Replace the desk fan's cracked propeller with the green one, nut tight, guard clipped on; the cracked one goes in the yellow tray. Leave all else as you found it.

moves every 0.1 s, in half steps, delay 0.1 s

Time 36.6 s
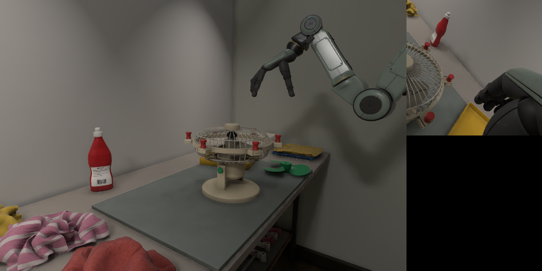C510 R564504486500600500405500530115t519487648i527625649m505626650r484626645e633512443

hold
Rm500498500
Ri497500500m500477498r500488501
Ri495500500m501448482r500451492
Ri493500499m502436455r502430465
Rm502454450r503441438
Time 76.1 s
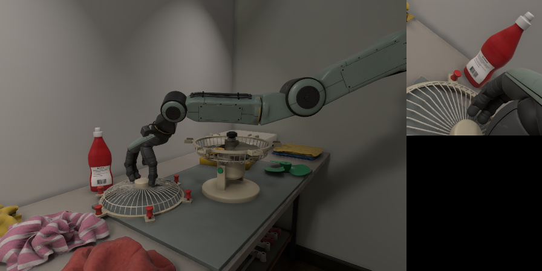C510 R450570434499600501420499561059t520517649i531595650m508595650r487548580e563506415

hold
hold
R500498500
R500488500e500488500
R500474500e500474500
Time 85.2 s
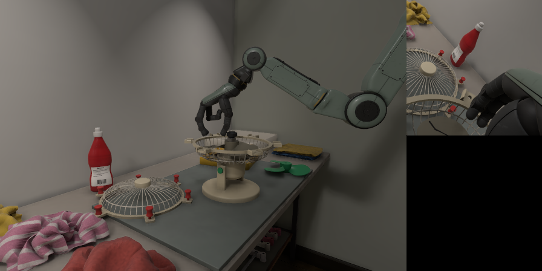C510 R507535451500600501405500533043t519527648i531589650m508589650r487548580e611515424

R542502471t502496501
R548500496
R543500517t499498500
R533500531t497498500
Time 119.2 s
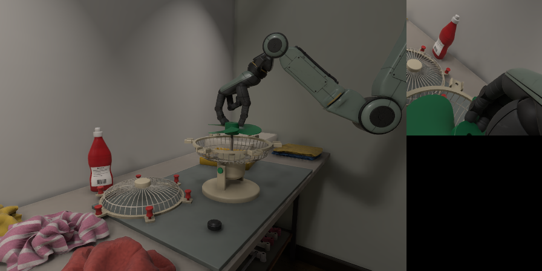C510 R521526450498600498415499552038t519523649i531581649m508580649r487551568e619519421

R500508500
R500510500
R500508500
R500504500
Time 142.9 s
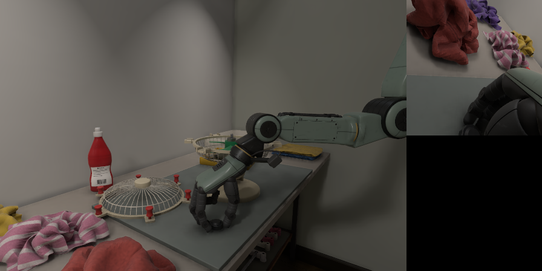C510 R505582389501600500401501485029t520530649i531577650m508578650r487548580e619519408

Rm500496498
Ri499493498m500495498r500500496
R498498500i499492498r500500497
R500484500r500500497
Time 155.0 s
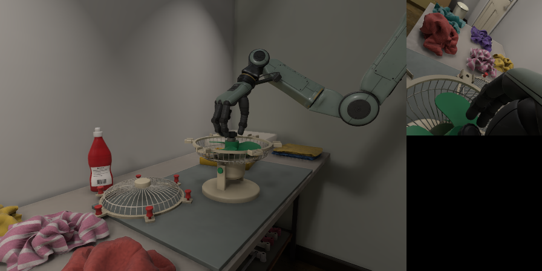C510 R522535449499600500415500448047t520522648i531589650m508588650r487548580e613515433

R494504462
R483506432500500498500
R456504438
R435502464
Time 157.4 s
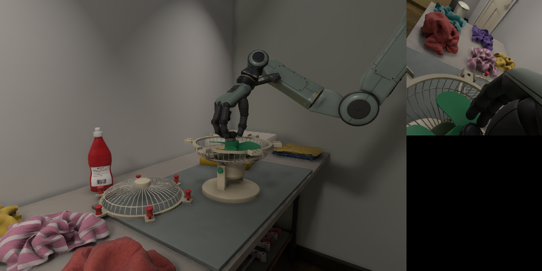C510 R522536449501600500415500448046t520523649i531589650m508589649r487548580e613515433

Ri500494500m500496500
Rt500504500i500494500m500496500
Rt500504500i500494500m500496500
Rt500504500i500494500m500496500
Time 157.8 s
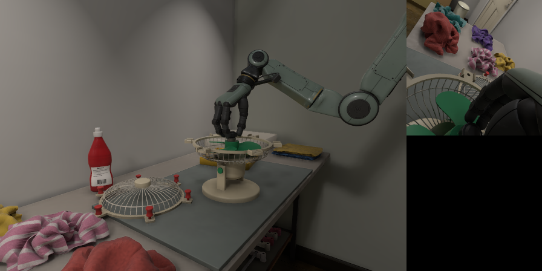C510 R522536449500600500415500448035t520528649i531581650m508584649r487548580e613515433

Rt500504500i500498499m500496500
Rt500504500i500499499m500496500
R502500502t499500500i500497499m500501500
Rt501511497i499491498m500496498r500500498
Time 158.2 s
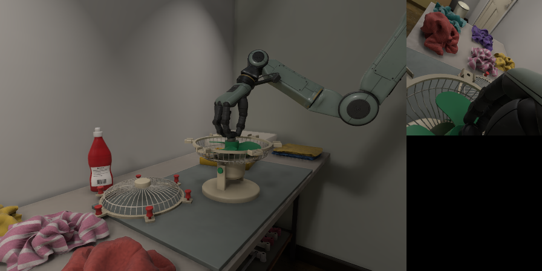C510 R522536449500600500415500448028t520532649i531579650m508580650r487548580e613515433

Rt502522494i498486497m499490496r500500496
R500500500500504502500t503529490i497483495m499485494
R500502500500524502500t503529490i497483495r500500496
R500506500500546500500t503530489i497482494m499485494r500500497
R500506500500556500500m499486495r500500497
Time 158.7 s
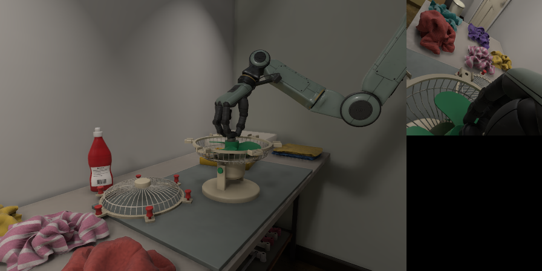C510 R522536449500600500411500454024t520534648i531577650m508579649r487548575e615516432

R500504500500558500500r500501497
R500504500500558500500r500501497
R500506500502556500500
R500504502502534500500r500501497
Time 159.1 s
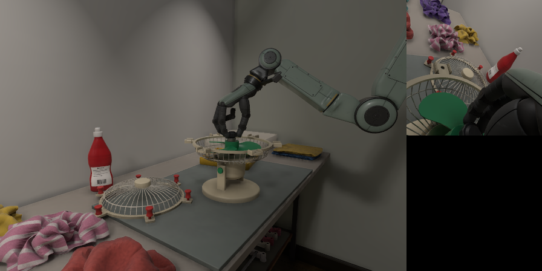C510 R522536449500600500400500496024t520534648i531576650m507579649r487549571e621519425

R500504502500512500500
hold
Rr499502499
R500504502500504498500
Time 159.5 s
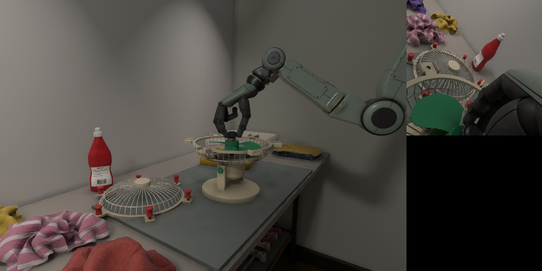C510 R522536449499600500401499511024t519534648i531576650m507579649r487550568e623520423

R500506502500526498500
R500506502500548498500
R500504502502558498500
R502504502502556500500
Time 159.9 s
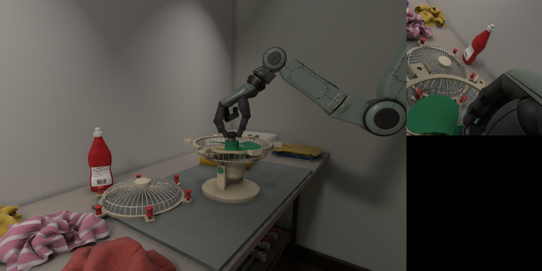C510 R522536449500600500404500529024t519534648i531576650m507579649r486552568e623520422

R502504502500536500500
hold
hold
R503504504500532498500
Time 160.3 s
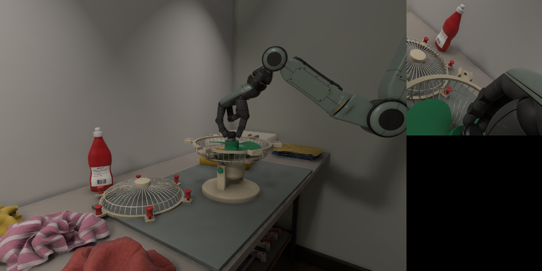C510 R522536449499600500415499553024t517534648i531575650m507579650r486552568e623520419

R502504502500558498500
R502504502502544498500t509529490m500485494
hold
Rt515529490m500484493
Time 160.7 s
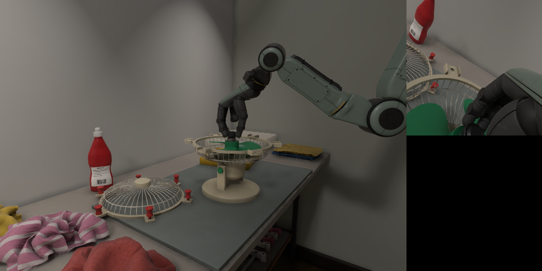C510 R521536448499600500432499573022t511536647i532574650m507579650r486552568e620520417

hold
Rt512522493i497489496m500488495
R505500505500492498500t504508499i499496499m500496499
R505498505500482498500t499500500i500501500m500500501
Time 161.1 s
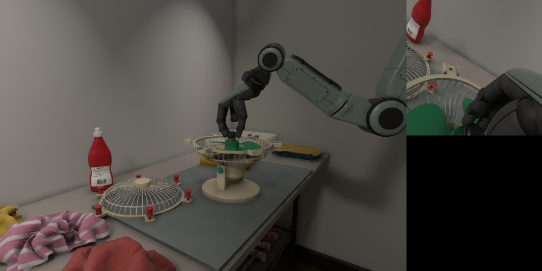C510 R521536448500600500433499574022t512535647i532574650m508579649r486552568e620520417

R505498505500480500500t499499500m500501500
R505500503500484500500i499501500
R502500502500490500500t499500499m500501499
R500498502t499498499i499501499m500503499
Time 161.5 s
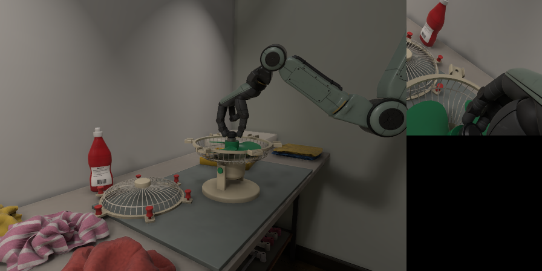C510 R522536449500600500423499564027t512533648i533577650m508581650r486552568e622520418

R502488502500498498500t502494500i499507499m500507500r500498503
R502476502t506489501i499513499m500510500r501497507
R500468500t506489501i499517499m500511500r501497508
R500466500t505490501i498513500m500510500r500499507
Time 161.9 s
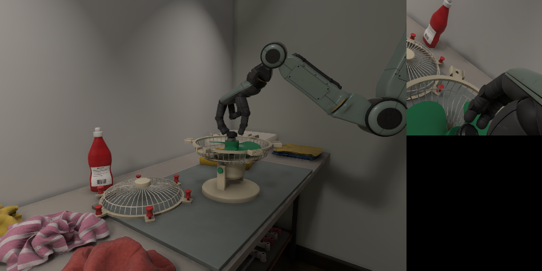C510 R522533449500600500422500562040t514527648i532584649m508588649r486550571e621520419

R500480498i499506501r500499505
Rm500502500r500500503
R500500500m500499500r500500502
Rt501499500i500499500
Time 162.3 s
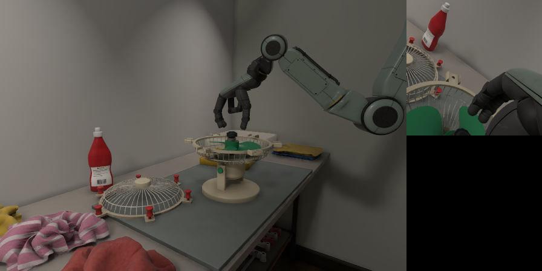C510 R522529449500600500422500562060t519517649i531596650m508597649r487549579e618519419

R496498501t501498500i500501500m500500501
R479498495t501495500i500505500m500504500
R456500489t500493500i500507500m500506500
R426500483i500505500
R403498479500498502500m500503500
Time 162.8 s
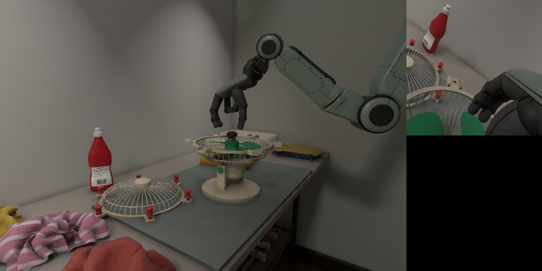C510 R517528448501600500422500562068t520513649i531600650m508600650r486549580e614517419

R391498477
R387498478
R389496477
R391496475501498504500
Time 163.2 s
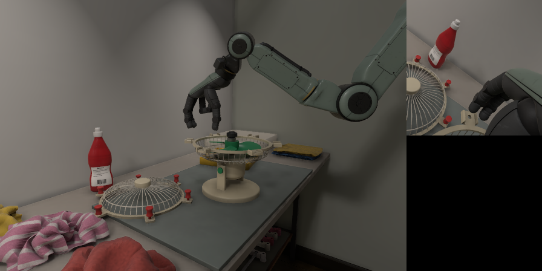C510 R494528443501600500421500561074t519510649i531602650m508603650r486549580e597508419

R397498476
R403500479501498504500
R412502482
R425502486
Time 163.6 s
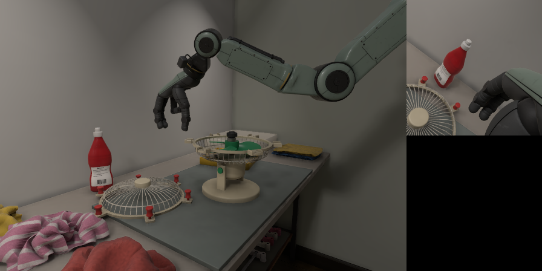C510 R472528438500600501420500560074t519510649i531602650m508603650r486549580e580495417

R433504486
R437504486
R443504487
R456506491
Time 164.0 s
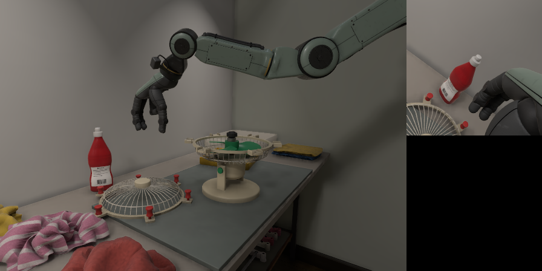C510 R456529435500600500420500560074t519510649i531602650m508603650r486549580e568480416

R477504496
hold
hold
hold
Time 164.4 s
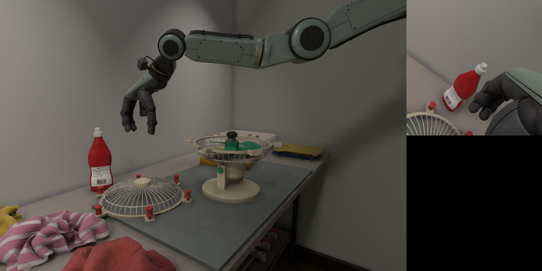C510 R450530434499600501420499560074t519510649i531602650m508603650r486549580e563471415

R500502500
R500510500e502512500
R500522500e502524500
R500534502e500536500
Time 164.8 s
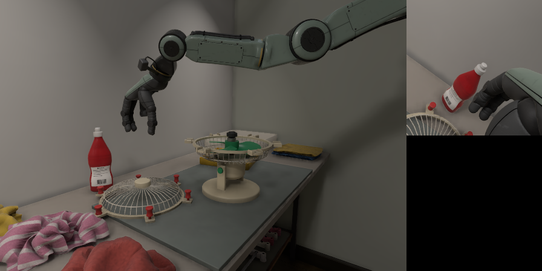C510 R450530434499600501420499560074t519510649i531602650m508603650r486549580e563472415

R498544502e500542500
R500554500e500546500
R500552500e502546500
R500548500e502544500
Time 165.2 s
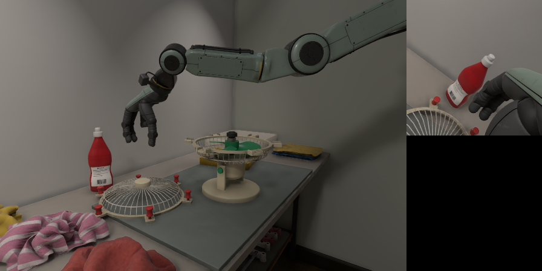C510 R450540434499600501420499560074t519510649i531602650m508603650r486549580e563481415

R500544500e500544500
R500542500e502544500
R500542500e502546500
R500544500e502546500
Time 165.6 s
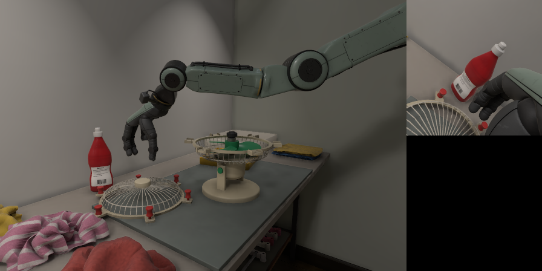C510 R450551434499600501420499560074t519510649i531602650m508603650r486549580e563491415

R500544500e502544500
R500542500e500544500
R500538500e502546500
R500530500e502544500
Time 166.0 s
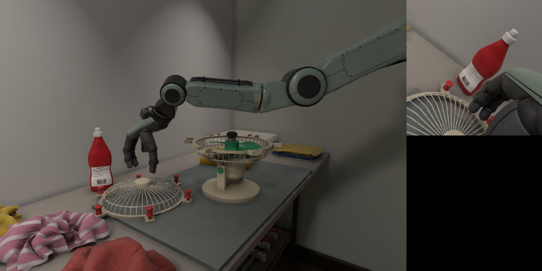C510 R450560434499600501420499560074t519510649i531602650m508603650r486549580e563501415

R500518500e504526499
R500504500
hold
hold
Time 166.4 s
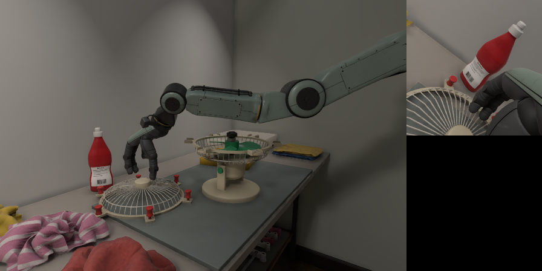C510 R450565434499600501420499560074t519510649i531602650m508603650r486549580e563507415

hold
R500518498t500502500i500499500m500499500
R501532496t500506500i500495500m500495500
R501534496
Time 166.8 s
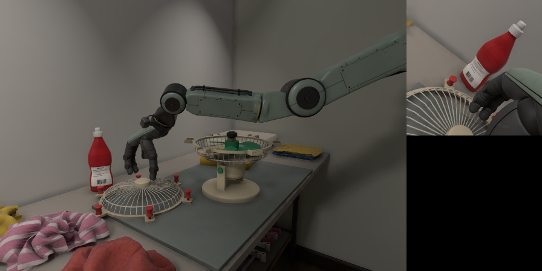C510 R450566434499600501420499560073t519510649i531602650m508603650r486549580e563506415

R502526498t500505500i500495500m500495500
Rt500504500i500495500m500495500
R500504500t500504500i500495500m500495500
Rt500504500i500495500m500495500
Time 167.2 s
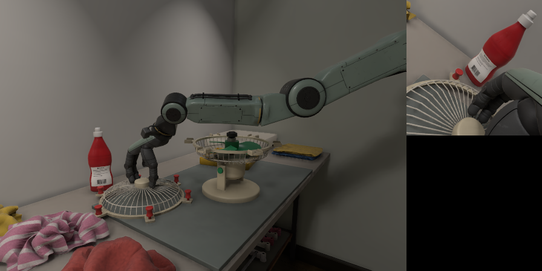C510 R450571433499600501420499560061t519516649i531596650m508596650r486549580e563507415

Rt500504500i500495500m500495500
Rt500504500i500495500m500495500
R500500500502500500500t500504500i500495500m500495500
Rt500504500i500495500m500495500
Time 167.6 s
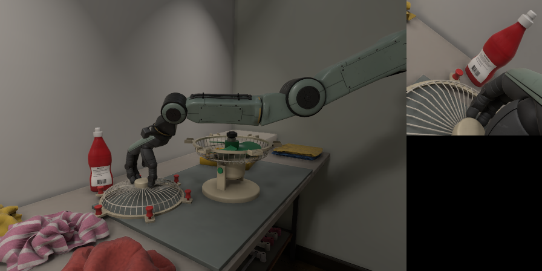C510 R450571433499600501420499560050t519520649i531589650m508590650r486549580e563506415

Rt500504500i500494500m500495500
Rt500504500i500500499m500501500
Rt500505500i500501500
Rt500506499i499496499m500496499
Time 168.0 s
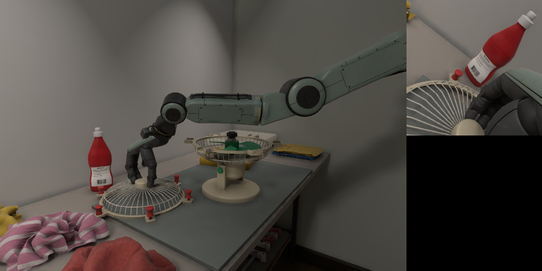C510 R450571433499600501420499560043t519523649i531585650m508586650r486549580e563506415

R500502500t501517496i499489498m500489497r500500497
Rt502528492i498483496m500484495r500500496
Rt503531491i498483496m500485495
Ri498483496m499485495r500500497
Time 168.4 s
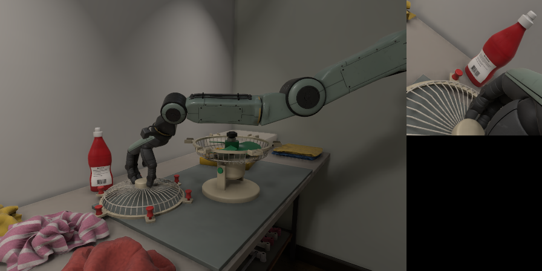C510 R450571433499600501420499560039t519526648i531584650m508585649r486549576e563506415

R500494500r500500497e502496500
R500482500r500500497e502484500
R500466500m500485495r500501497e502470500
R500454500r500501497e502462500
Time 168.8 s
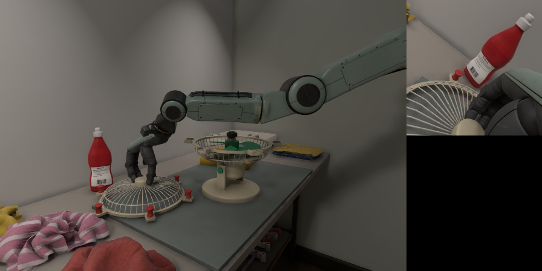C510 R450569433499600501420499560038t519527648i531584650m507584649r486549573e563505415

R500446500e502462500
R500456500r500501497e502464502
R500462500e500464502
R500466500e500464500
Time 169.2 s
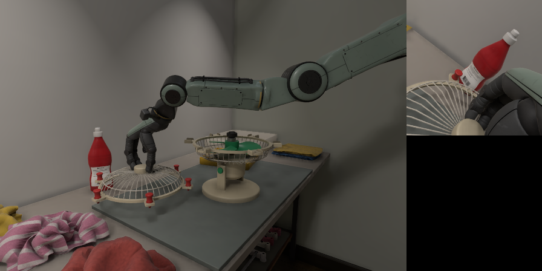C510 R450559433499600501420498560038t519527648i531584650m507584649r486550569e563497415

R500464500r500501498e500464500
R502462500e502464502
R500460500e502462502
R500464500e500462500
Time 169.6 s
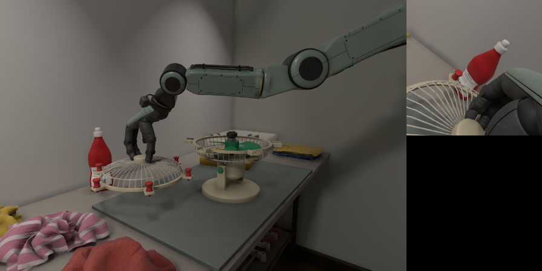C510 R450550433499600501420498560038t519527648i531584650m507584649r486551567e563489415

R500466500e500464500
R500464500e502466502
R500464500e502466502
R502464500e500464502
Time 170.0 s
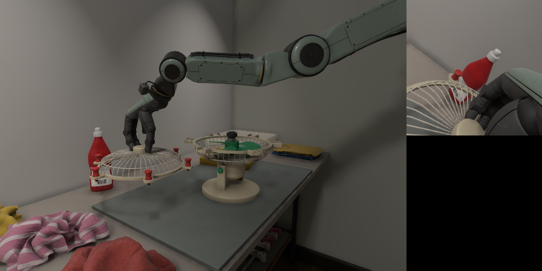C510 R450543433499600501420498560038t519527648i531584650m507584649r486551567e563481415

R502466500e500462500
R500472500e500458500
R500486500e500474500
hold
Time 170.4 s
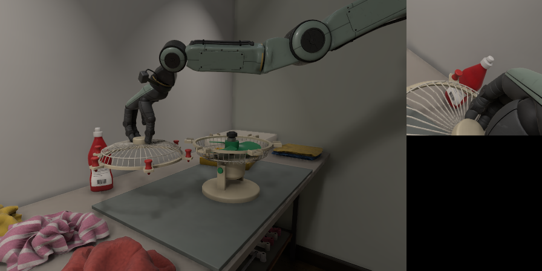C510 R450536433499600501420498560038t519527648i531584650m507584649r486551567e563472415

hold
hold
hold
R500490500
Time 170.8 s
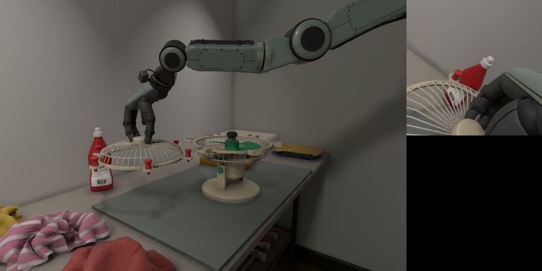C510 R450537433499600501420498560038t519527648i531584650m507584649r486551567e563472415

R500482500
R500480500
R502480500
R502472500
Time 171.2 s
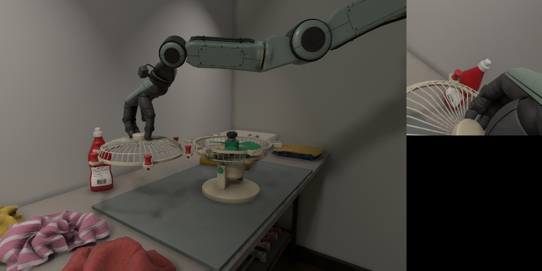C510 R450533433499600501420498560038t519527648i531584650m507584649r486551567e563472415

R500460500
R500442500
R504432501
R517438503
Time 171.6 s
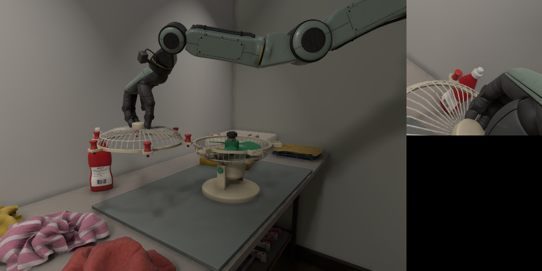C510 R450523433499600501420498560038t519527648i531584650m507584649r486551567e564472415

R532452507
R549472513
R563488516i498482495
R576498518
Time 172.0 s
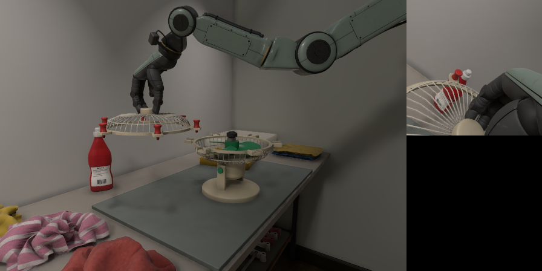C510 R458515435498600502420498560038t519527648i531584650m507584649r486551567e568479415

R584500519
R590502520
R597502523
R599500525498500498500
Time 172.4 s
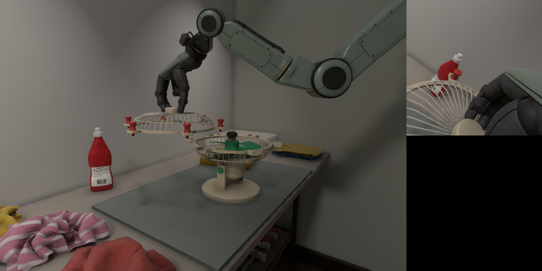C510 R477514439498600502420497560038t519526648i532584650m507584649r486551567e580494417

R599500523
R599502523
R599502523
R595500521
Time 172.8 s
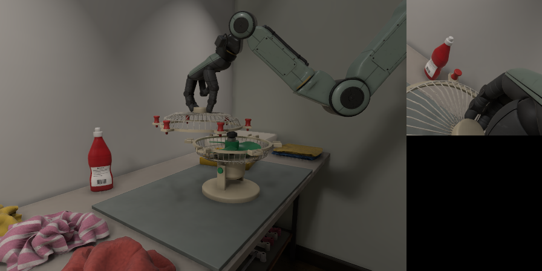C510 R499514444497600501420498560038t519526648i532584650m507584649r486551567e595506419

R593500522
R580504520
R561508517
R540518510
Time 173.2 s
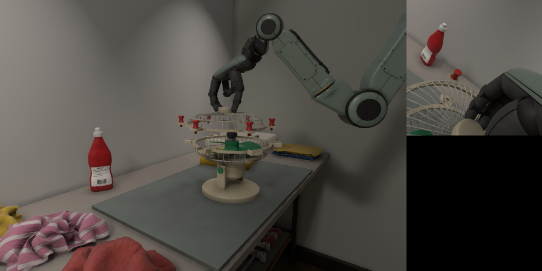C510 R518515448498600501420498560038t519526648i532584650m507584649r486551567e608514420

R521532505
R507538503
R500530502
R500518500
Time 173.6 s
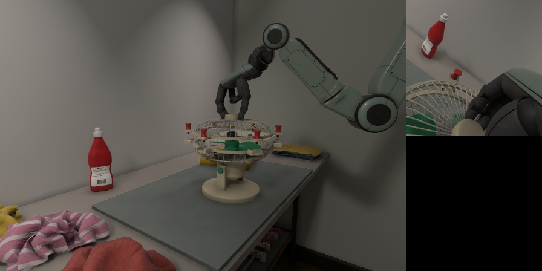C510 R522521449499600501420499560038t519526648i532584650m507584649r486551567e615517420

hold
hold
R502500500i497482495m501486496
hold
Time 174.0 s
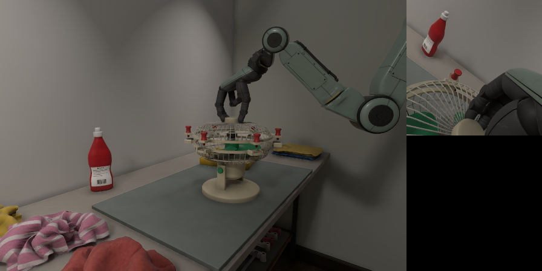C510 R522523449499600501420499560038t519526648i532584650m507584649r486551567e616518420

R500502500
R498508502500502500500
R500512502500504500500
R500510500
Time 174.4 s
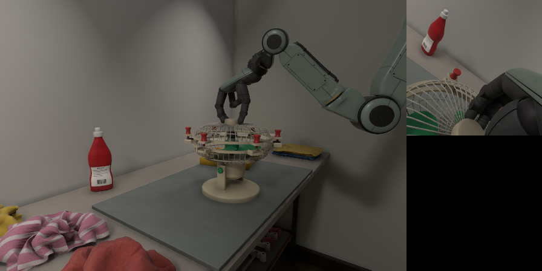C510 R522524449499600500421499561038t519526648i532584650m509584650r486551567e617518420

R500508500
R500508500
R500508500
R500508500
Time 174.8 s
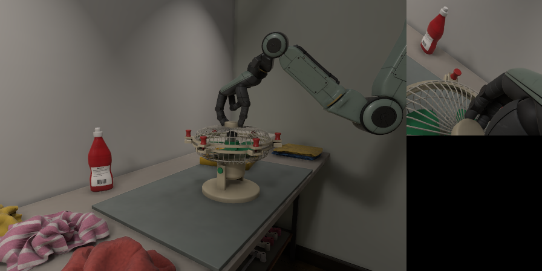C510 R522527449499600501421499562038t520526648i532584650m509584650r486551567e618519419

R500508500
R500508500
R500506500
hold
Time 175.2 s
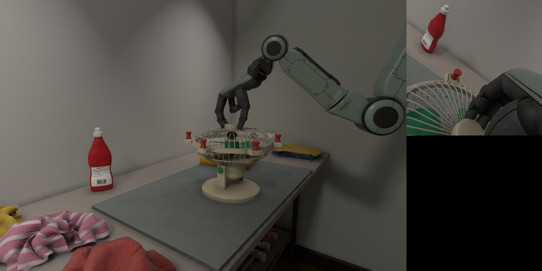C510 R522528449499600501421498562038t520526648i532584650m509584650r486551567e619519419

hold
Rt501516497i498491498m500493498
R500502500t500501500i500499500m500499500
R500500500t500499500i500501500m500501500
hold
Rt500500499i500501500m500501500
Ri500501500m500501500
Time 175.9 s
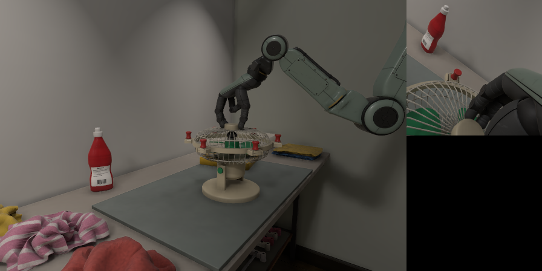C510 R522528449499600501421499562043t520524649i532585650m508586650r486551567e619519419

R502492500t500496500i500505500m500505500r500500501
R500484500t500492501i499509500m500509500r500498506
R500476500t500494501r500497508
R500476500t500498500i499504500m500504500r500497508
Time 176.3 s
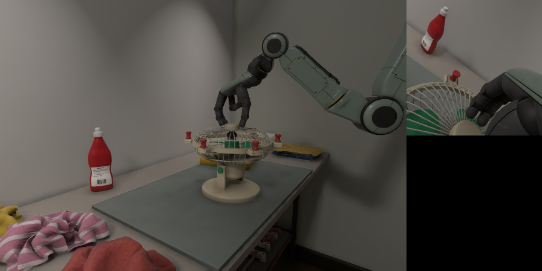C510 R522526449499600501421499562055t520518649i531592650m508593650r486550571e618519419

R500484500r500499506
Rm500499500r500500504
Rr500501503
hold
